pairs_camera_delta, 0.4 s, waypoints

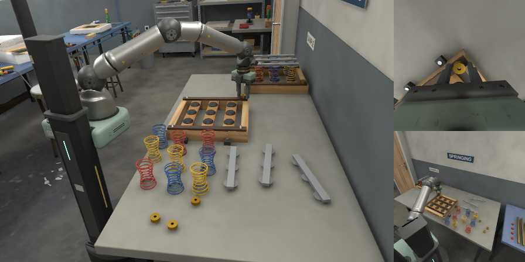R 230 -177 1441, 7 87 49, 73 28 -62, 39. Base. Camera 628, -6 -87 -48

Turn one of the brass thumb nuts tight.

position x=+1 y=-1 z=-1 rotation rx=-4.0 ry=-48.1 rz=-26.7 | base forward=+0 left=+0 turn_left=+0.0
